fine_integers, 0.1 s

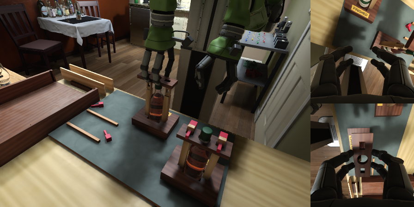R 437 -16 1046, 0 0 -100, 100 1 0, 39, tips 19 -26 146, 18 28 146, -18 28 146, -18 -27 146. L 355 136 1025, 25 -6 -97, 34 -93 15, 45, tips 18 30 146, 18 -31 146, -18 -31 146, -18 31 146. Base. Camera 853 196 1281, -72 -37 -59, -49 87 6
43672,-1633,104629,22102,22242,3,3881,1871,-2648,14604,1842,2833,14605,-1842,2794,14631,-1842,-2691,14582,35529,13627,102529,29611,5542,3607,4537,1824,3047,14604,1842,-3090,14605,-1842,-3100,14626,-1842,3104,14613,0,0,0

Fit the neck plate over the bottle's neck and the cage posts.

42218,-1655,104377,22107,22264,-47,2423,1866,-114,13635,1842,-844,13020,-1842,-890,13045,-1842,835,13092,35494,13618,102542,29612,5542,3618,4556,1820,3037,14604,1842,-3076,14602,-1842,-3105,14626,-1842,3083,14613,11,-5,-1
